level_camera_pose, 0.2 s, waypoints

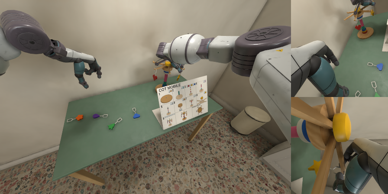R 303 383 721, 68 67 -30, 42 -1 91, 8, tips 25 36 133, 27 75 135, 9 54 83. L -272 278 424, 0 100 1, -35 1 -94, 48, tips 21 -11 153, 21 -105 155, 9 -55 93. Base. Head -2 43. Camera 644, 0 69 73, 100 0 0
R576596430568567470542499591008t500500500i500500500m500500500 L432569356500600501465501406048t500500500i500500500m500500500 B500500500 E500500

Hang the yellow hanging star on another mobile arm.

R576596431567567469542500591000t501505499i501495498m500500497 L432570356501600500465501406048i501500500
